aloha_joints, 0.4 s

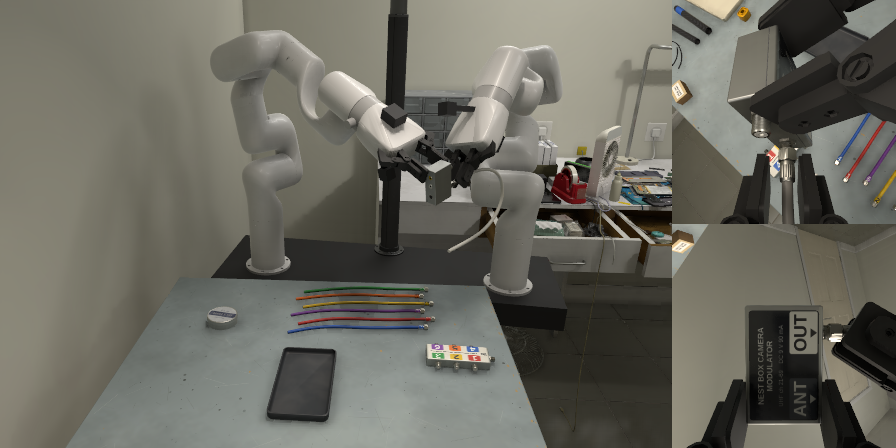R joints 58 -15 -2 130 51 -1 143, 430 101 371, 52 75 -41, -74 63 21, 44. L joints 4 -55 15 148 28 45 -45, 393 164 345, 62 -32 -71, -67 -69 -27, 17. Camera 1442 110 665, -91 -16 -38, -17 98 0
[0.067, -0.968, 0.268, 2.577, 0.492, 0.777, -0.787, 0.19, 1.009, -0.254, -0.038, 2.261, 0.882, -0.014, 2.491, 0.50]

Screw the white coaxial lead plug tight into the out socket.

[0.098, -0.758, -0.026, 2.464, 0.813, 1.081, -0.574, 0.22, 1.011, -0.254, -0.040, 2.260, 0.884, -0.013, 2.490, 0.39]
